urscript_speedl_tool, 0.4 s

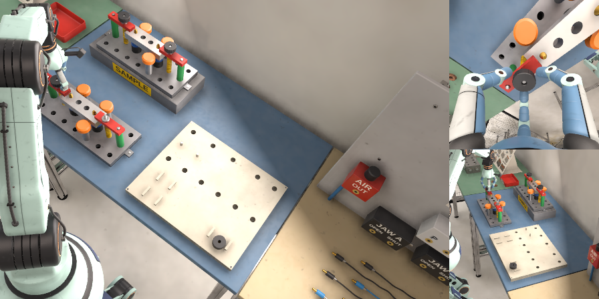R -370 1025 795, 0 100 0, -30 0 -95, 47, tips 0 -31 146, 27 16 147, -27 16 147. Base. Camera 1149, 14 86 50, 99 -16 0

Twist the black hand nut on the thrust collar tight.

speedl(in_tool([0.002, 0.001, 0.000, 0.00, 0.01, 0.00]), a=5)
rq_move(189)
set_thumb([0.000, 0.013, 0.000])
set_index([-0.010, -0.005, 0.000])
set_middle([0.014, -0.006, 0.000])
set_base([0.000, 0.000, 0.000])
